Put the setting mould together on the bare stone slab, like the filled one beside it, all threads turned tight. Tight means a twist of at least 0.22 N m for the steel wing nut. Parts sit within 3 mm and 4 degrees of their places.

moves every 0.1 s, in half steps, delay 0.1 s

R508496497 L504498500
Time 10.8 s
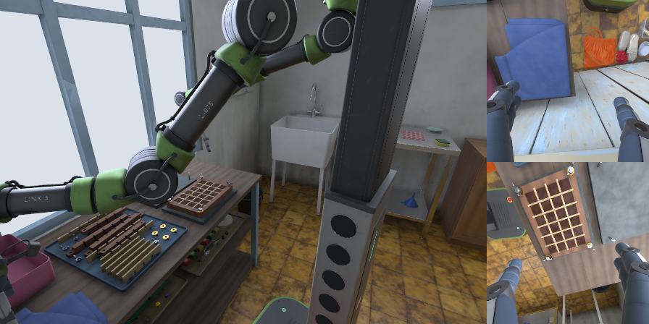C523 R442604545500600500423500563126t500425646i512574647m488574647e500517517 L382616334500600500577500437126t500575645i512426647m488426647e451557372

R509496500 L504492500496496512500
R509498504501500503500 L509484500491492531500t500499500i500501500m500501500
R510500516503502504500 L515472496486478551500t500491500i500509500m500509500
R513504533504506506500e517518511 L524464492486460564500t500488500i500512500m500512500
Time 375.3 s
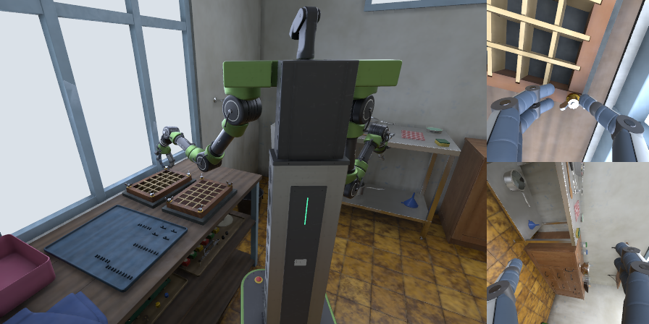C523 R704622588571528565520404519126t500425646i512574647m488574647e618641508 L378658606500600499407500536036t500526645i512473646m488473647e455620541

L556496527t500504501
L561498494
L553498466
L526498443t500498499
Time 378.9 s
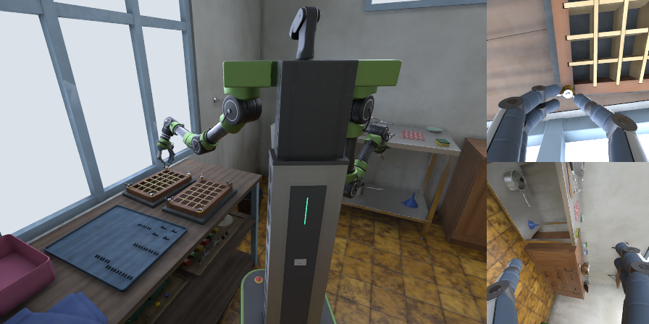C523 R704622588571528565520404519126t500425646i512574647m488574647e618641508 L378652606500600500442500418017t500517645i512482646m488483646e446602556

L497504501500476500500
L501500498500490500500m500499500
L501498498
hold
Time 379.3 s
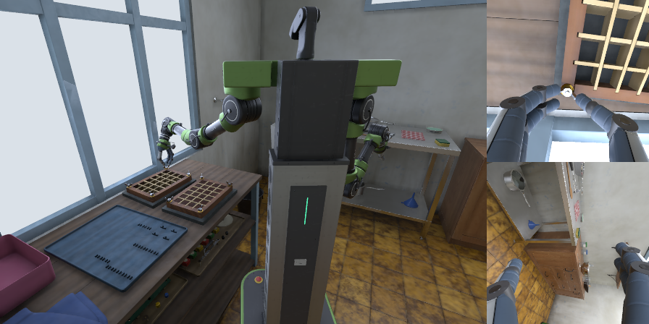C523 R705622588571528565520404519126t500425646i512574647m488574647e618641508 L377653606500600500451500413021t500520645i512481647m488481647e444598558

hold
L503500499
L504506497500506500500
L502516496500512500500
L503522495500516500500
L502524496500516500500
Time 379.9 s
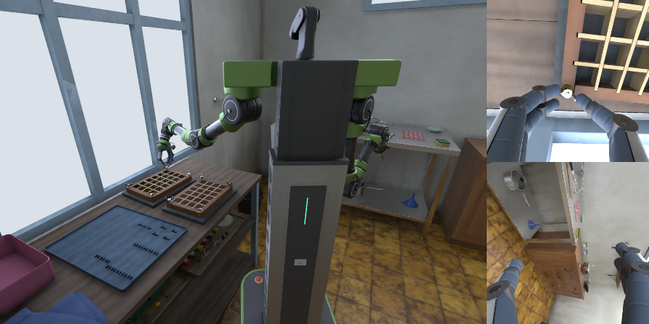C523 R705622588571528565520404519126t500425646i512574647m488574647e618641508 L378655606500600500448500415021t500520645i512481647m488481647e445600557

L502520496500512500500
L501516498500510500500
L502508496500518500500
L500502496500532500500
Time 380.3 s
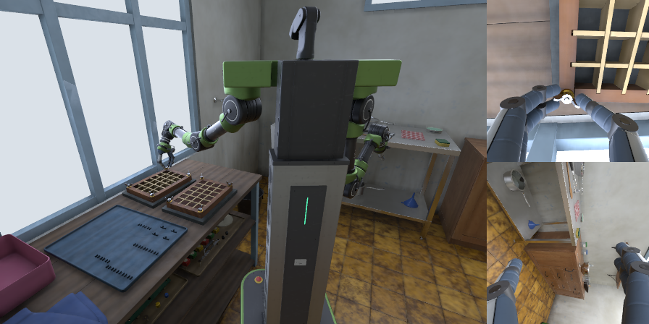C523 R705622588571528565520404519126t500425646i512574647m488574647e618641508 L378658606500600500441500419021t500520645i512481647m488481647e446601556

L500498496500542500500
L500498496500546500500
L500498496502548501500
L500498496502548501500
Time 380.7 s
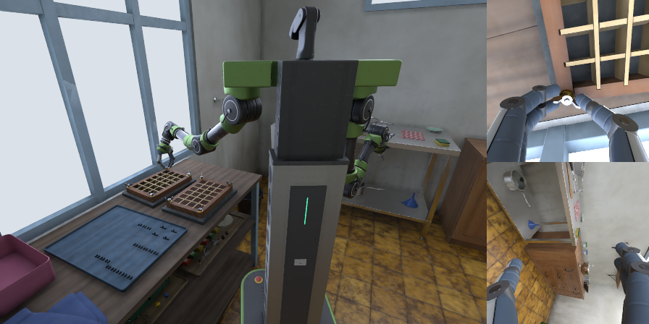C523 R705622588571528565520404519126t500425646i512574647m488574647e618641508 L377659606500600499425500434021t500520645i512481647m488481647e449607553

L500498496500548500500
L499498497500548500500m500501500
L499498497500550500500
L499498497500550500500
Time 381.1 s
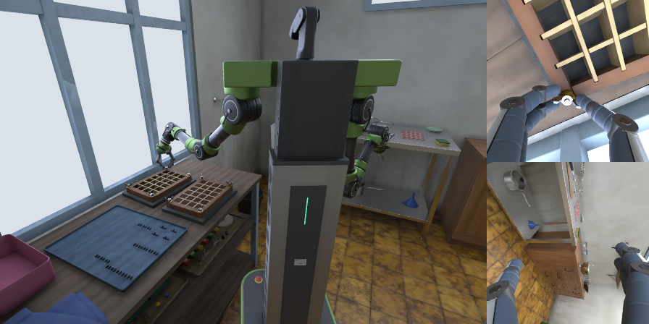C523 R705622588571528565520404519126t500425646i512574647m488574647e618641508 L377659606500600500410500457021t500520645i512481647m488481647e451612549

L500498496502550501500
L499498497502548501500m500500499
L497498496502548501500t500499500
L497498496500548500500
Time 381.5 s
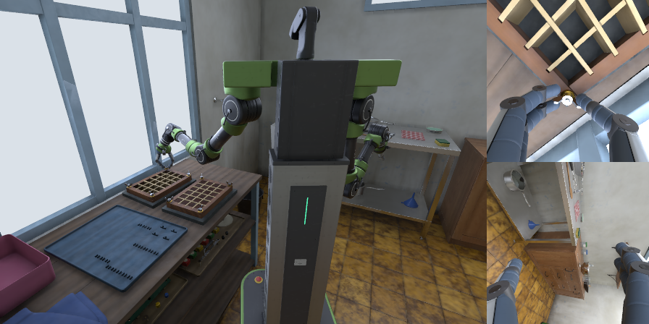C523 R705622588571528565520404519126t500425646i512574647m488574647e618641508 L377659606500600500401500484022t500520645i512481647m488482647e453616546

L499498497500550500500
L499498497500550500500
L499498497500550500500m500501500
L499498497500548500500
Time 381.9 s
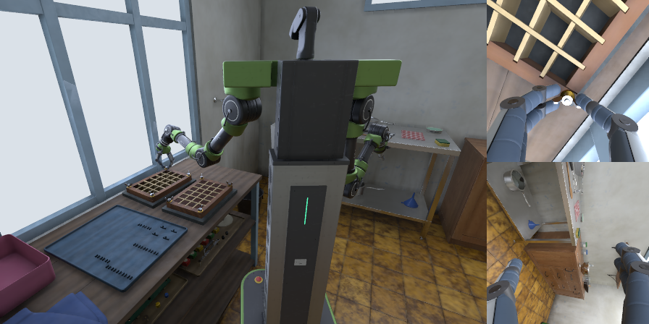C523 R705622588571528565520404519126t500425646i512574647m488574647e618641508 L376659606500600500401500512021t500520646i512481647m488481646e454618543

L499498497500540500500
L499498497500530500500
L499498497500522500500t500499500
L501498498500520500500
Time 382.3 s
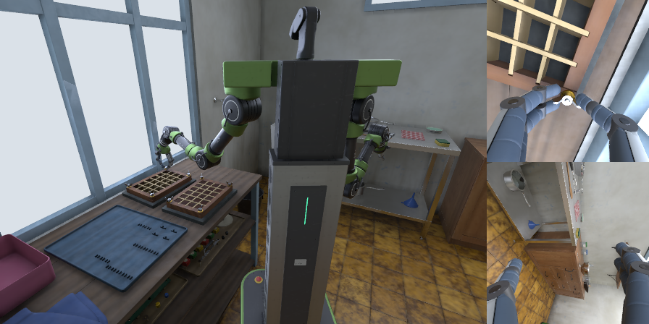C523 R705622588571528565520404519126t500425646i512574647m488574647e618641508 L376659606500600499405500532021t500520646i512481647m488481646e454620541

L501498498500518500500m500501500
L501498498500518500500
L501498498501518498500
L502498496501520498500
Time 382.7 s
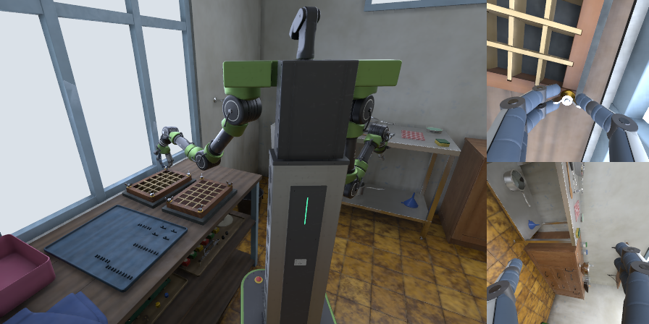C523 R705622588571528565520404519126t500425646i512574647m488574647e618641508 L376659606500600499409500540021t500520646i512481647m488481647e454620540

L499498497500520500500
L499498497500520500500
L501498498500518500500
L502498496500518500500m500501500
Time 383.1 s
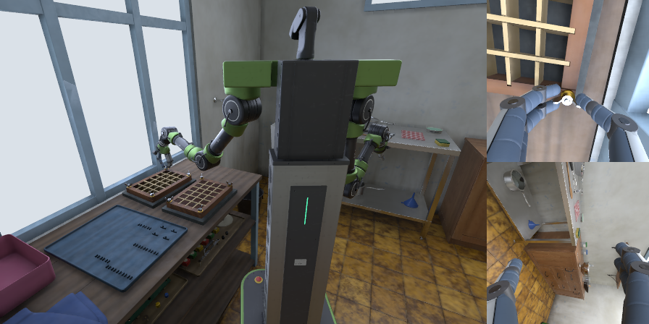C523 R705622588571528565520404519126t500425646i512574647m488574647e618641508 L376659606500600500413500549021t500520646i512481647m488481647e453620540

L501498498500498500500
hold
Lt500498499
hold
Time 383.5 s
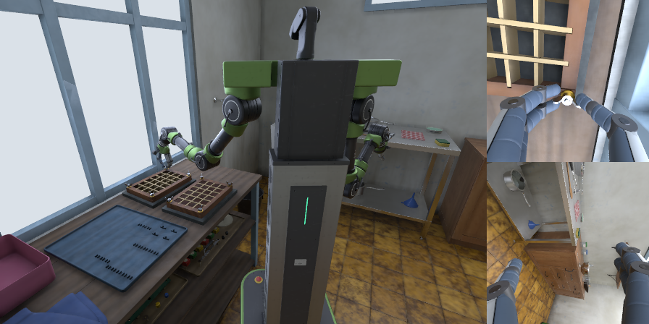C523 R705622588571528565520404519126t500425646i512574647m488574647e618641508 L376659606500600500413500549021t500520646i512481647m488481647e453620540

hold
L501498498500486500500t500502500i500498500m500498500
L502496496500472500500
L502488496500474500500m500497500
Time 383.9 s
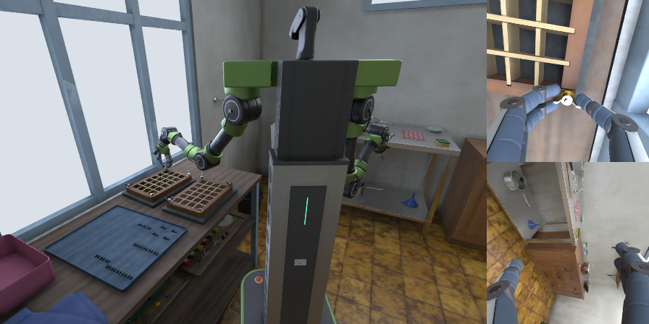C523 R705622588571528565520404519126t500425646i512574647m488574647e618641508 L376659606500600499409500542023t500520645i512480647m488481647e453620540

L502482496t500502500
L501482498
hold
hold
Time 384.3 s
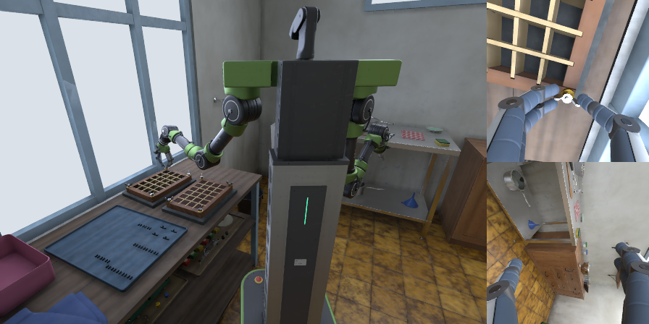C523 R705622588571528565520404519126t500425646i512574647m488574647e618641508 L376657606500600500407500536026t500522645i512479647m488478647e453619541

Lm500501500
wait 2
R501498498 L501496498
R501490498e500492500 L501488498e502492501
R501480498e500480500 L501478498e502480501
R501468498e500468500 L501466498e502468501
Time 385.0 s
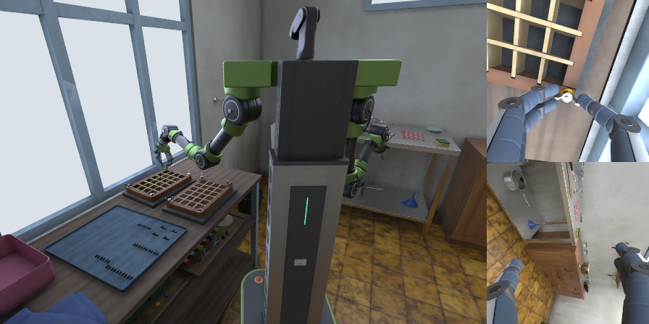C523 R704621588571528565520404519126t500425646i512574647m488574647e618640508 L376656606500600499407500536026t500522645i512479647m488479647e453618541

R502458496e500458500 L501456498e502458501
R502448496e503450504 L501446498e499450502
R501436498e506446505 L501434498e499446502
R501436498e506444505 L501434498e499444502
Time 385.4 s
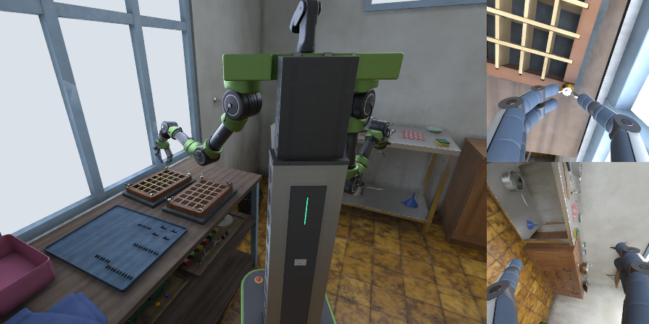C523 R705614588571528565520404519126t500425646i512574647m488574647e619633509 L376648606500600499407500537026t500522645i512479647m488479647e453611541

R501440498e503444504 L503438499e499444502
R503446499e502446501 L503444499e502444501
R503446499e500446500 L501444498e502446501
R501446498e502446501 L501444498e500446500
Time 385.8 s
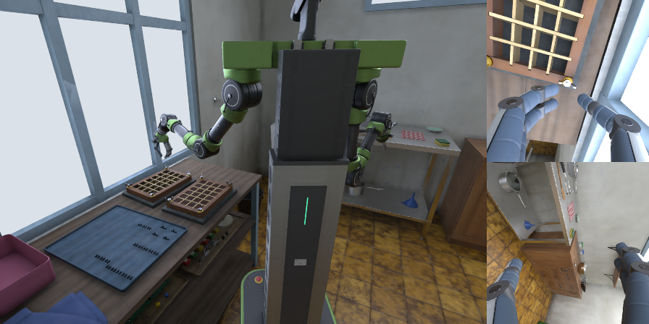C523 R705604588571528565521404519126t500425646i512574647m488574647e619624509 L376638606500600500407500537026t500522645i512479647m488479647e453601541

R502446496e500446500 L501444498e500446500
R502446496e500446500 L501444498e500446500
R502448496e500446500 L502446496e502446501
R501446498e500446500 L502444496e500446500
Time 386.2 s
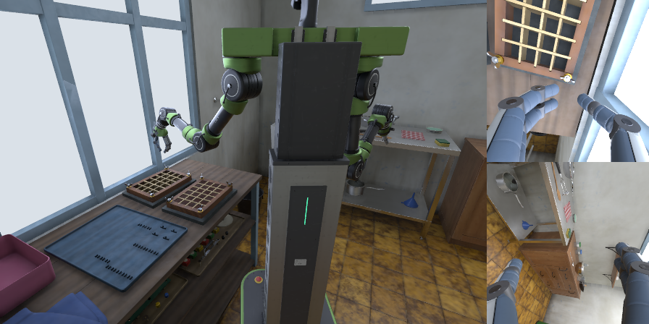C523 R705595588571528565520404519126t500425646i512574647m488574647e619615509 L376629606500600500407500537026t500522645i512479647m488479647e453592541

R501446498e500446500 L502446496e502446501
R501444498e502446501 L501442498e499444502
R501448498e500446500 L501446498e499446502
R501446498e500446500 L501444498e499446502
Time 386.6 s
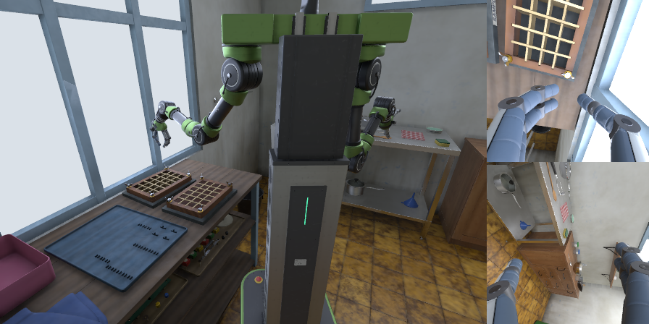C523 R704586588571528565520404519126t500425646i512574647m488574647e619606509 L376620606500600499407500536026t500522645i512479647m488479647e453583541

R501446498e500446500 L501444498e502446501
R502446496e500446500 L501444498e502446501
R502448496e500446500 L501446498e502446501
R502448496e500446500 L501446498e502446501
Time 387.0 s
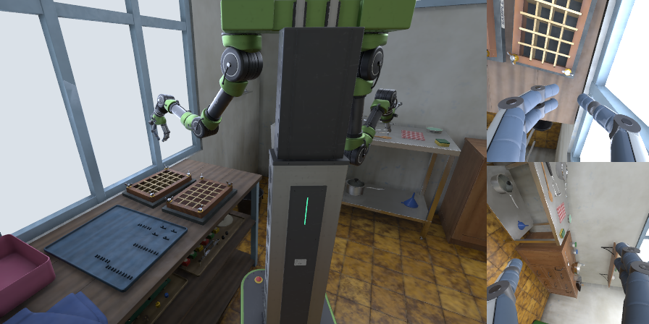C523 R704577588571528565520404519126t500425646i512574647m488574647e619597509 L376611606500600499407500537026t500522645i512479647m488479647e453575541

R503448499e500446500 L503446499e502446501
R503446499e500446500 L503444499e502446501
R501444498e502446501 L501444498e502446501
R502448496e500446500 L502446496e500446500
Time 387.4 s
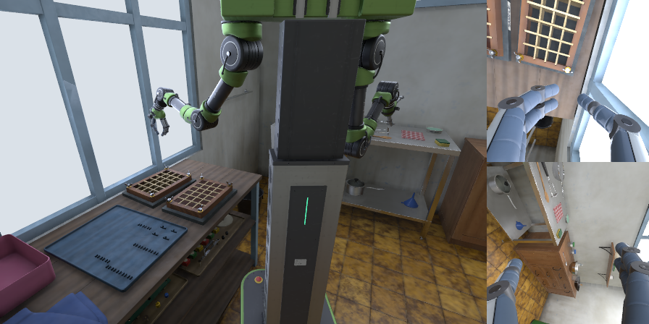C523 R705568588571528565520404519126t500425646i512574647m488574647e619588509 L376603606500600499407500536026t500522645i512479647m488479647e453566541

R502454496e497446496 L502452496e502448501
R502464496e494452495 L502462496e503454499
R501476498e495468496 L501474498e502468501
L501486498
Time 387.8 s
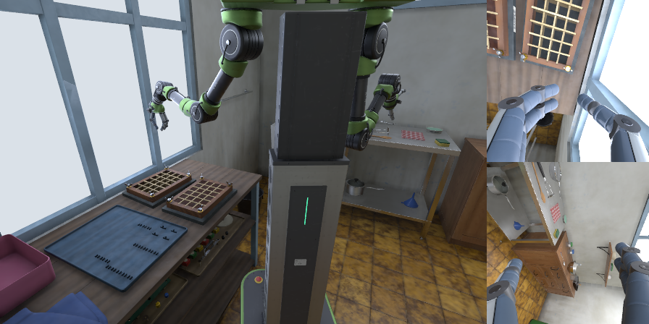C523 R705561588571528565520404519126t500425646i512574647m488574647e618580508 L376595606500600499407500536026t500522645i512479647m488479647e453558541

R501496498
hold
hold
L504498495500492500500
L511504492502482501500t500497500i500502500m500503500
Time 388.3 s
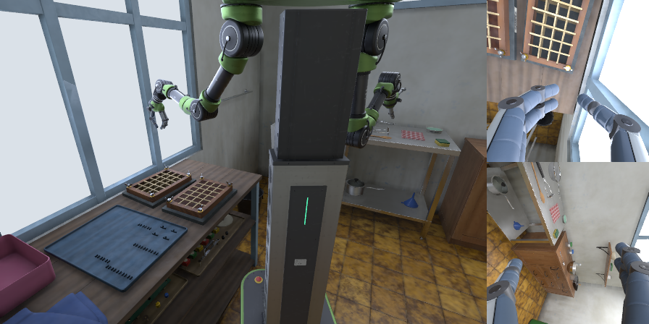C523 R704560588571528565520404519126t500425646i512574647m488574647e618580508 L376595606500600499407500536026t500522645i512479647m488479647e453557541

L526514484502460501500t500495499i500504499m500505499
L543528476500438500500t500498500i500502500m500502500
L558544468500410500500t500495498i500505498m500505498
L570560461500390500500t500501500i500499500m500499500
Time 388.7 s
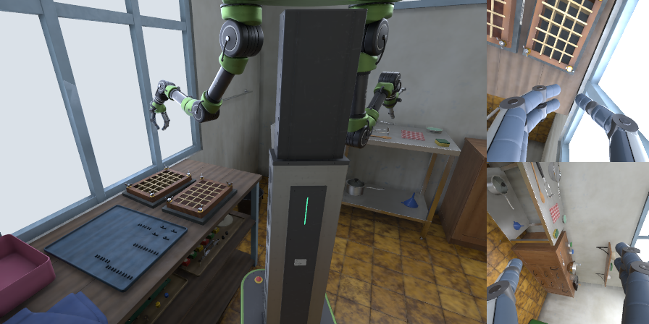C523 R704560588571528565520404519126t500425646i512574647m488574647e618580508 L380598603500600500401500512020t500519645i512482646m488482647e458560540

L577578457500376500500i500499500
L580592455502368501500t500502501i500498501
L584604452507364504500
L582612451514362507500
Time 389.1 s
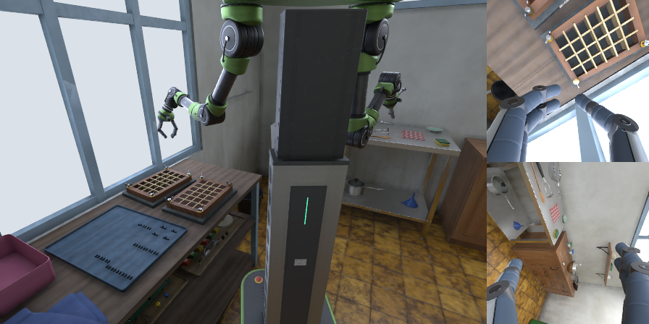C523 R705560588571528565521404519126t500425646i512574647m488574647e618580508 L393611597501600502416501445021t500519645i512481646m488482646e464564539

L583618449521362508500
L583620449524364505500
L579614452526372502500
L573608456525382499500
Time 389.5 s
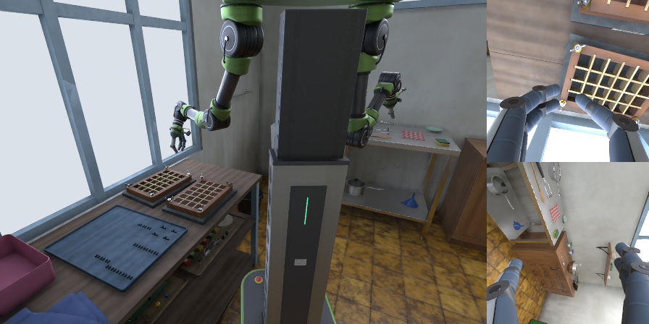C523 R705560588571528565520404519126t500425646i512574647m488574647e618580508 L407631590492599511479509403021t500519645i512481647m488482646e470570532

L558594464514404494500
L543582472504426488500
L524564483494454486500
L511548492489476486500
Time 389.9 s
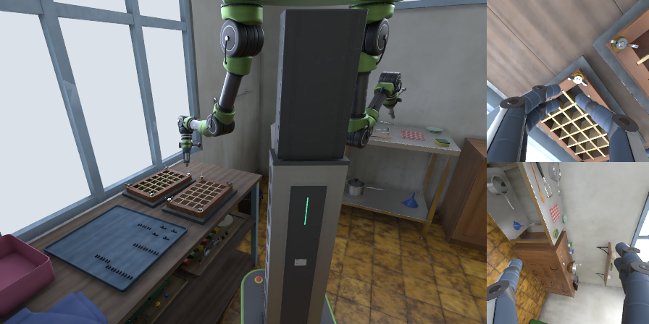C523 R705560588571528565521404519126t500425646i512574647m488574647e618580508 L416647584488599513532516407021t500519645i512481647m488482646e471571530

L503532499484490483500
L499518502480496481500
L500506500483500485500
hold
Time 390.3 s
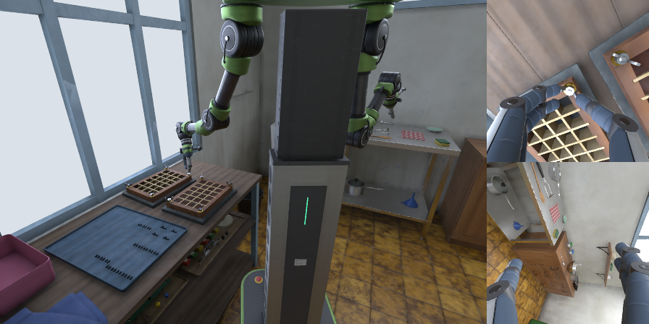C523 R705560588571528565520404519126t500425646i512574647m488574647e618580508 L417653584497600503540504408021t500519645i512481647m488482646e463564538

hold
hold
hold
hold
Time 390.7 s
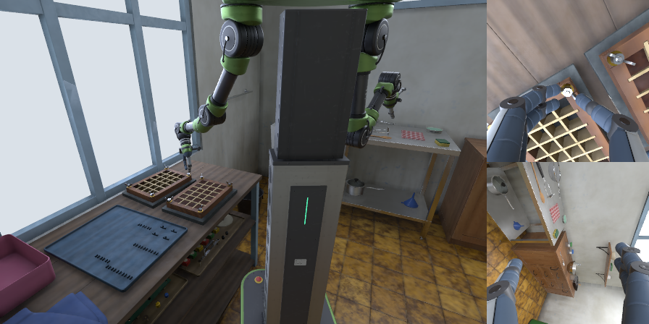C523 R705560588571528565520404519126t500425646i512574647m488574647e618580508 L417653583500600500539500408021t500519645i512481647m488482646e462563539

L501506498500504500500
L501516498500510500500
L504522497500514500500
L504524497501516498500
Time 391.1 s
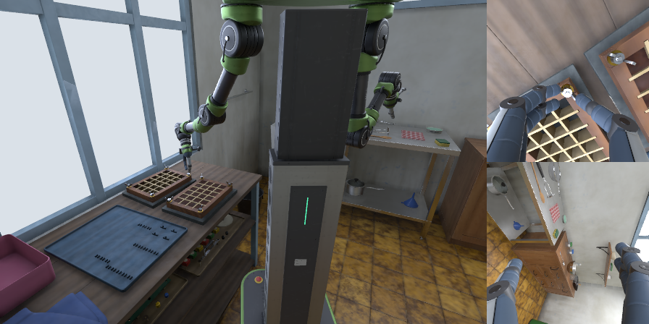C523 R705560588571528565520404519126t500425646i512574647m488574647e618580508 L417655583500600500537500407021t500519645i512481647m488482646e462563540

L504520497
L502516496502508501500
L502510496502518501500
L502504496500532500500
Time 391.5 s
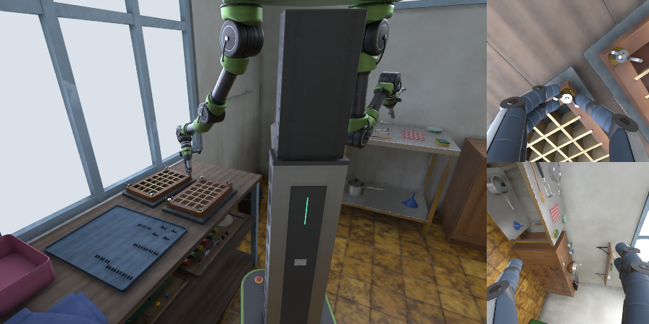C523 R705560588571528565520404519126t500425646i512574647m488574647e618580508 L418658583500600500530500405021t500519645i512481647m488482646e462562541

L502500496500542500500
L502498496500546500500
L500498496500548500500
L501498494499548502500
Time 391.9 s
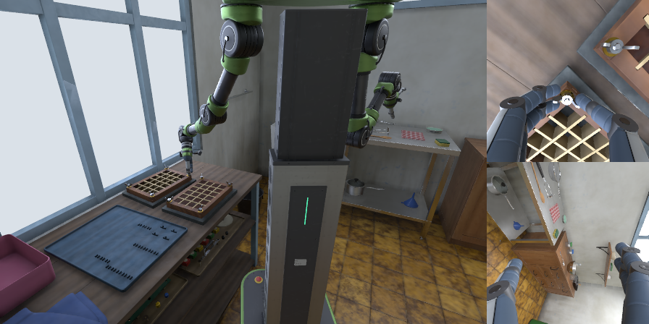C523 R705560588571528565520404519126t500425646i512574647m488574647e618580508 L418659583501600500508500400021t500520645i512481647m488481646e465564540

L501498494499550502500
L500498496502550501500
L500498496500550500500
L500498496500548500500t500500501
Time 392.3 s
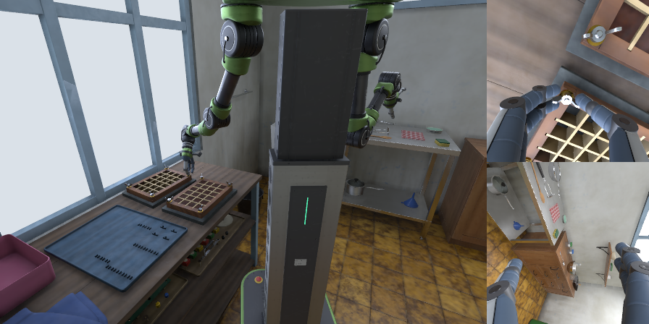C523 R705560588571528565520404519126t500425646i512574647m488574647e618580508 L418659583500600500480500402021t500519645i512481647m488481647e469568536

L500498496500548500500
L500498496502548501500m500501500
L500498496502540501500
L502498496502530501500t500501500
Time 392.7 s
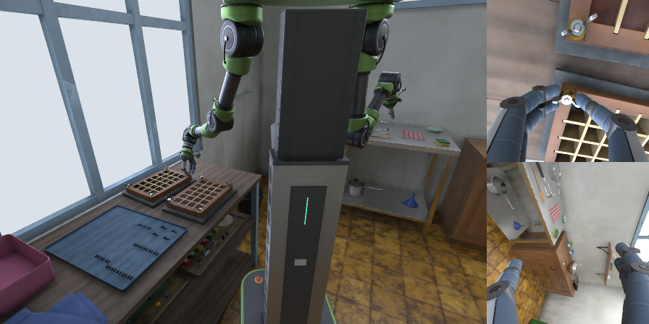C523 R705560588571528565520404519126t500425646i512574647m488574647e618580508 L417658582501600500455501411021t500519646i512481647m488481647e473571532

L502498496500522500500
L501500498500520500500
L502500496500518500500
L502498496500518500500
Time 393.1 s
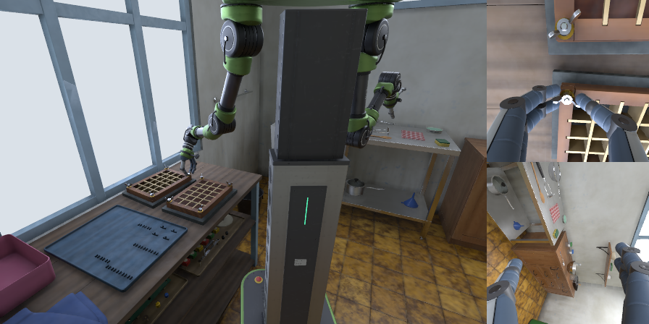C523 R704560588571528565520404519126t500425646i512574647m488574647e618580508 L417659582500600500444501417021t500520646i512481647m488481647e475572531

L502498496500518500500t500500499
L502498496500520500500
L502498496500520500500
L502498496500520500500
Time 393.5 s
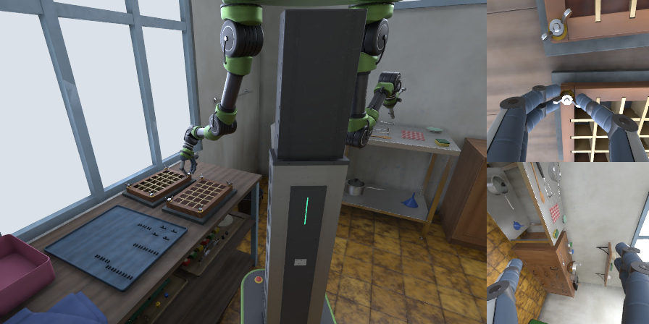C523 R704560588571528565520404519126t500425646i512574647m488574647e618580508 L417659582500600500437500423021t500520645i512481647m488482647e476573529

L500498496500518500500
L500498496500518500500
L500498496500520500500
L501498498500498500500
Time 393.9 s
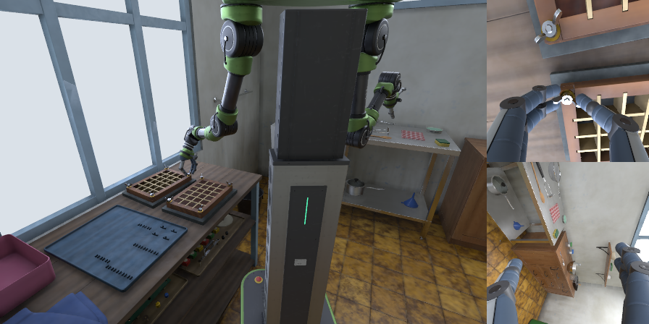C523 R705560588571528565520404519126t500425646i512574647m488574647e618580508 L417659582500600500430500428021t500520645i512481647m488482647e477573528

hold
hold
Lt500499501
hold
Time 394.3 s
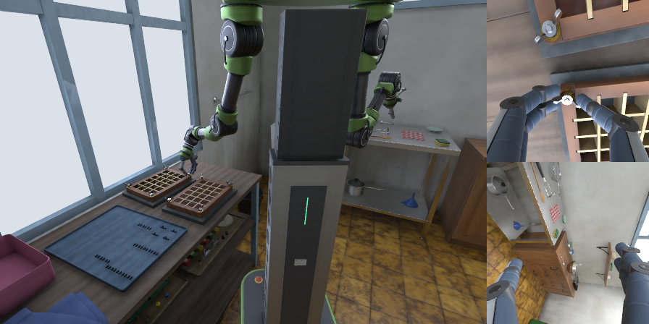C523 R705560588571528565520404519126t500425646i512574647m488574647e618580508 L417659582501600500432500427021t500520646i512481647m488482647e476573529

hold
L502498496500508500500
L503500495500516500500m500501499
L503500495500528500500
L501500494500538500500t500500499
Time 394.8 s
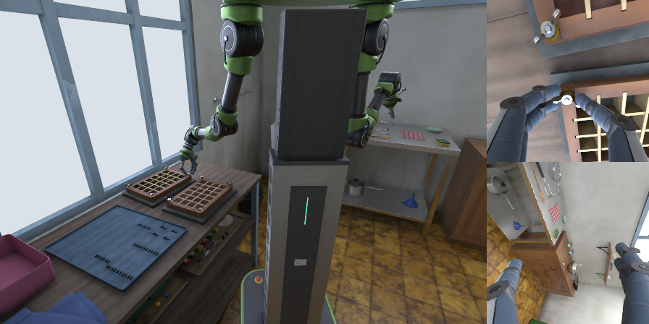C523 R704560588571528565520404519126t500425646i512574647m488574647e618580508 L417659582500600500429500430021t500519646i512481647m488481647e477573528

L501500494500546500500
L501498494500550500500
L501498494500544500500
L501498494500534500500
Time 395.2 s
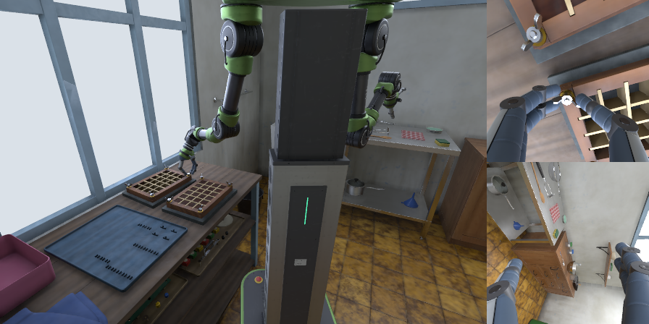C523 R704560588571528565520404519126t500425646i512574647m488574647e618580508 L417659582500600500415500447021t500520645i512481647m488481646e480575524

L501498494500526500500
L501498498500498500500
Lt500499500m500501500
L501498498500492500500
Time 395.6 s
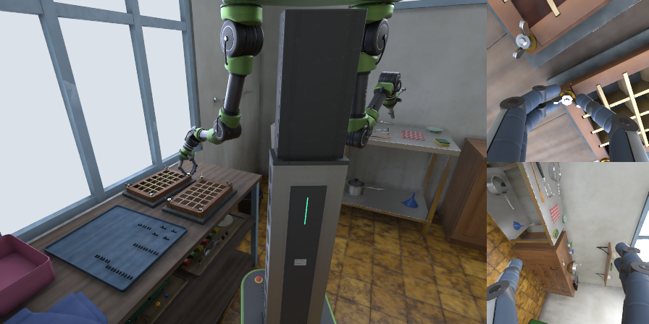C523 R705560588571528565520404519126t500425646i512574647m488574647e618580508 L417659582500600500412500453021t500520645i512481647m488481646e480575523

hold
hold
L501498498500486500500t500502500i500498500m500499500
L503496499500474500500
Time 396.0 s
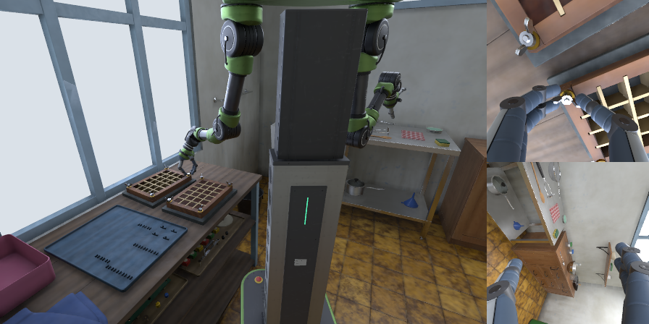C523 R705560588571528565521404519126t500425646i512574647m488574647e618580508 L417659582500600500413500451021t500520645i512481647m488481646e480575524

L503490499500474500500t500503500m500498500
L501480498
L500472496500494500500t500502500m500498500
L497468492500494500500t500500499m500499500
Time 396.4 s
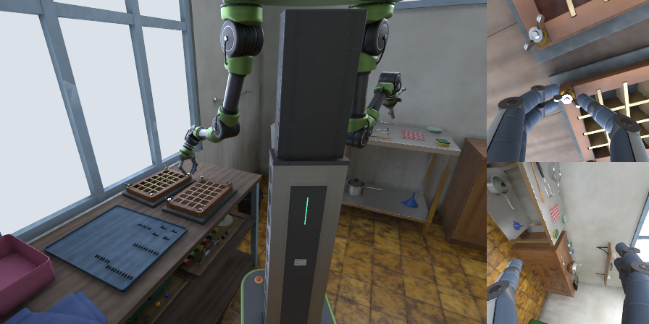C523 R705560588571528565520404519126t500425646i512574647m488574647e618580508 L417657582500600500420500440026t500522645i512479647m488479647e479575525

L488466479500480500500t500494498i500505499m500504499
L475468461501458498500t500497500i500502500m500503500
L457476434503428499500t500493498i500506498m500506498
L441486411504402497500t500500501i500500501m500500501
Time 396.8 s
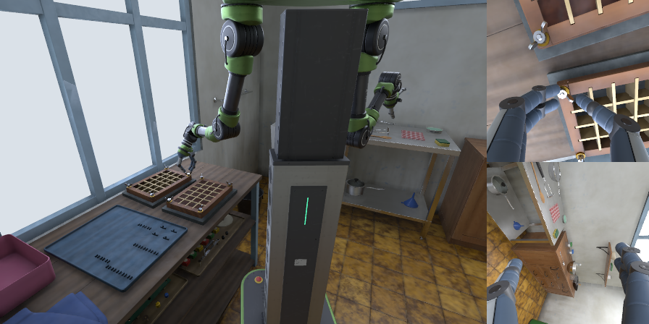C523 R705560588571528565521404519126t500425646i512574647m488574647e618580508 L415652578500600501430501429020t500519645i512482646m488482646e478575524

L428494389503380499500t500495499i500505499m500504499
L420498376503368499500t500503502i500498501m500498501
L416498372503362499500t500502501
L417498370504358500500
